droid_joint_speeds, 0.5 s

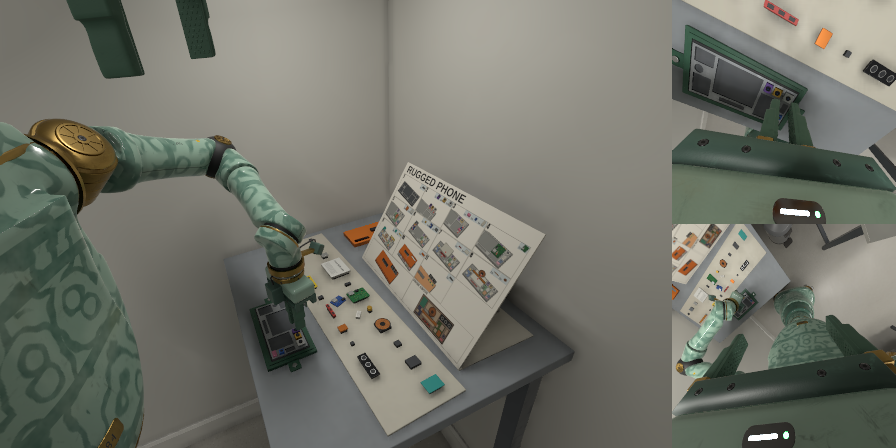R joints 148 -3 -94 63 -89 135 -159, 344 54 598, 0 0 -100, 0 -100 0, 110. L joints 47 69 -72 125 -146 91 70, 325 305 74, 0 -1 -100, 65 -76 1, 14. Torso joints 378. Base. Camera 479 -217 603, -9 86 -50, 100 5 -8

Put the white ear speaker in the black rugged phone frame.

[0.00, 0.00, 0.00, 0.00, 0.00, 0.00, 0.00, 0.00, 0.08, -0.13, 0.17, -0.53, 0.16, 0.07, 0.18, 0.87, 0.000, 0.000, 0.000, 0.000]
